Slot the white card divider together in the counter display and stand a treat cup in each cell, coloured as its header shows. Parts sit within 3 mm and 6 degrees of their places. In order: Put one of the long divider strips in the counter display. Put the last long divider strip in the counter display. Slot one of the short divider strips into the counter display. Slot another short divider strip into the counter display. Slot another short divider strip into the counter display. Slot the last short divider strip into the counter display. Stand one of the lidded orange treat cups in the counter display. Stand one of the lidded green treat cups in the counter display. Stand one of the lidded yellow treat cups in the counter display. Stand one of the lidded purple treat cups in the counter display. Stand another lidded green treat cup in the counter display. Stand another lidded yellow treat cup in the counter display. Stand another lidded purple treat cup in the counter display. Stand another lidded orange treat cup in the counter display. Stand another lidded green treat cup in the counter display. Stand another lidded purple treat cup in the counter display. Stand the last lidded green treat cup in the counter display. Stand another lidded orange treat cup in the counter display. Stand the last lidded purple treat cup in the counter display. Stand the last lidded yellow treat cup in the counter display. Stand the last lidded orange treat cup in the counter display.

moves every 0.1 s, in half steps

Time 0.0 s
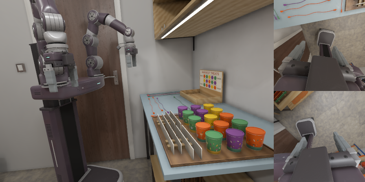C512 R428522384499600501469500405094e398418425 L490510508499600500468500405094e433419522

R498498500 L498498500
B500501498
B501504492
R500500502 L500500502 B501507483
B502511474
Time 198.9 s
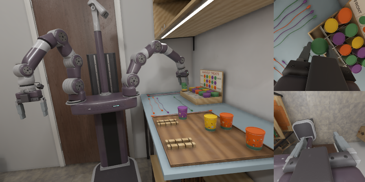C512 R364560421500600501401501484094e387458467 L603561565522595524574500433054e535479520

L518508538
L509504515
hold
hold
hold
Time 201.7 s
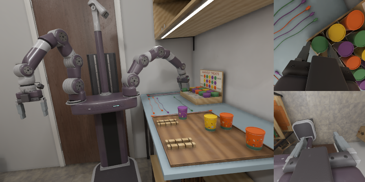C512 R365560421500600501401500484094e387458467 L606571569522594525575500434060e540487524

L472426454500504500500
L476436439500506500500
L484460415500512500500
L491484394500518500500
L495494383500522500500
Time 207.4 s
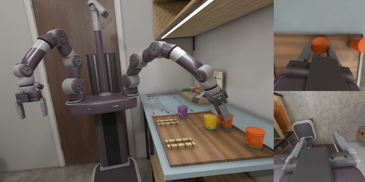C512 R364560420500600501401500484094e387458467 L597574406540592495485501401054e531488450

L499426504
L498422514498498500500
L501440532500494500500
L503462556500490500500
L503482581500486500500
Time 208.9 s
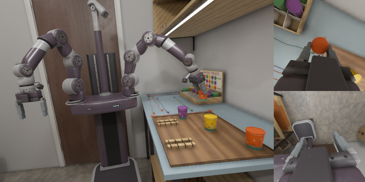C512 R364560420500600501401500484094e387458467 L600559474539592510526499404054e523468482

L505500617502480500500
L505498617502480500500
L505498615502480500500
L505498615502478500500
L505498617502478500500
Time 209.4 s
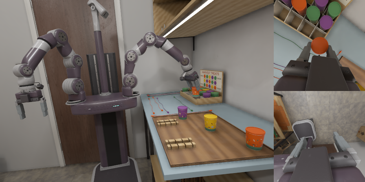C512 R364560421500600501401501484094e387458467 L602559502536592516542499409054e524467493

L505498617502480500500
L505500617502480500500
L505498617502480500500
L505498615502478500500
L504500613502480500500
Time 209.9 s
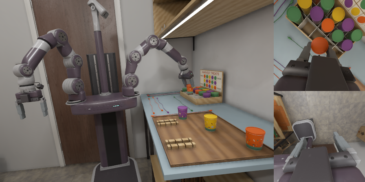C512 R364560421500600501401501484094e387458467 L603560535532592523560500420054e528470504

L507502604502484500500
L511504591502486500500
L515506564
L513508540
L507504519
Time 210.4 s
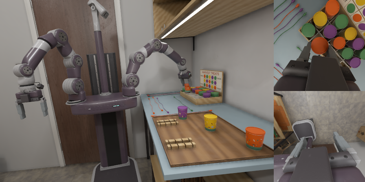C512 R364560421500600501401500484094e387458467 L606562553530592526566500425054e533475514

hold
hold
hold
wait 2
L499496496
hold
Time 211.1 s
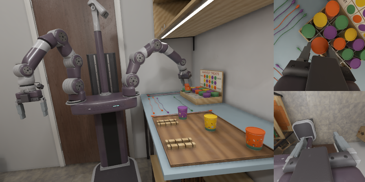C512 R364560421500600501401500484094e387458467 L607562553530592526566500425054e533476514

hold
hold
L501524504
L501548506498498500500
L503552506
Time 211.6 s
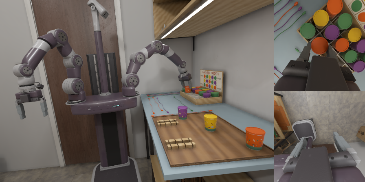C512 R364560421500600501401500484094e387458467 L607568554530592526566500425054e536478515

L502542502
L500528500
L500514500
L500508500
L498506500502500498506
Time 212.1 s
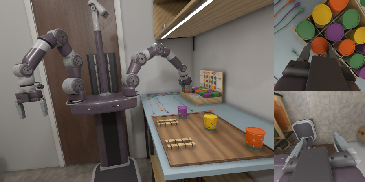C512 R364560421500600501401500484094e387458467 L608575555530592526566500425055e538482517

hold
L498500498500500500500
hold
hold
hold
L488470490
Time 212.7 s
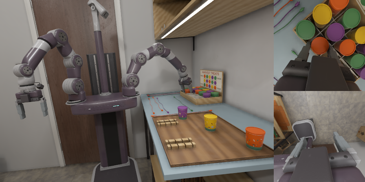C512 R364560421500600501401500484094e387458467 L607575555530592526566500425060e538482516

L476444476
L464440455500502500500
L459454436498502502500
L460474417499504504500
L458492404497504505500
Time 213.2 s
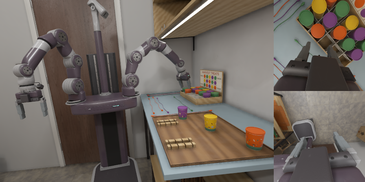C512 R364560421500600501401500484094e387458467 L599564541530592526565500424060e528471508

L457500398497504505500
L457500398497506505505
L457500398497506505500
L456500396496504503500
L456500396497504505500
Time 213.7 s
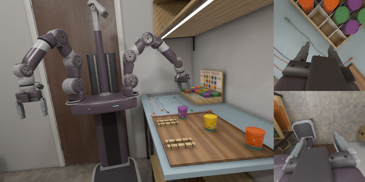C512 R364560421500600501401500484094e387458467 L588564515529593523562501421065e518466496

L457500398495506505500
L457502398495506505500
L457502398497506505500
L457502398497506505500
L457502398495504505500
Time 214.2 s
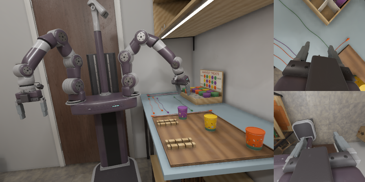C512 R364560420500600501401500484094e387458467 L577564488527594520558501418065e511464488

L457500398495504505500
L457500398497506505500
L457500398497506505500
L457502398495506505500
L457504398
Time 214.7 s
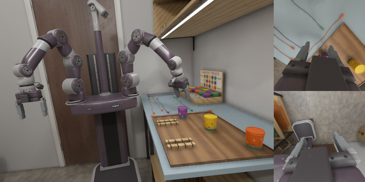C512 R364560420500600501401500484094e387458467 L566564461524596517554501416065e508464480

L457504402496504503500
L464508419496504503500
L474512439
L487508468
L494502489
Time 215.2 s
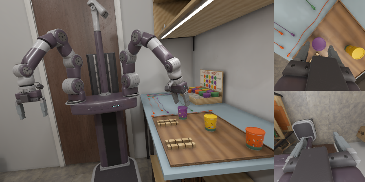C512 R364560420500600501401500484094e387458467 L558566443524596515552501415065e508466471

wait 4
L500500502
hold
hold
L500498502
hold
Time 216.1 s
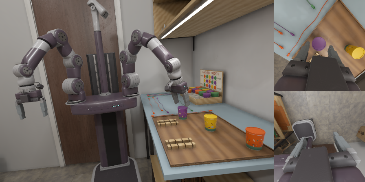C512 R364560420500600501401500484094e387458467 L558566443523596515552500415065e508466471

hold
L498518502
L496536503500500502500
L498540502
L500532500
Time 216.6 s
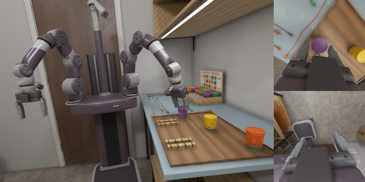C512 R364560420500600501401500484094e387458467 L558573443522596515552501415065e510469469

L498520500
L498510500498500500487
hold
L500498502
hold
hold
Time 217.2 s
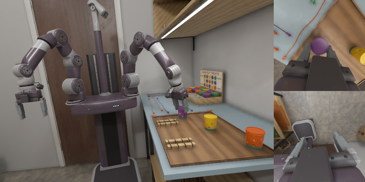C512 R364560420500600501401500484094e387458467 L558575443522596514552501415054e511470468

hold
L500462500
L500428502
L502424514
L510440527502498500500
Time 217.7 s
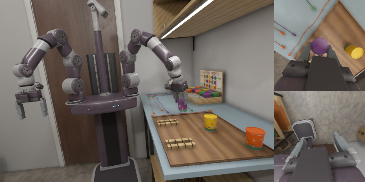C512 R364560420500600501401501484094e387458467 L559563444522596514552500415054e507465473

L524462547502496500500
Re500502500 L535482567500492500500e506482525
L542494584500492500500
L548498593502492498500
L551500599502490498500
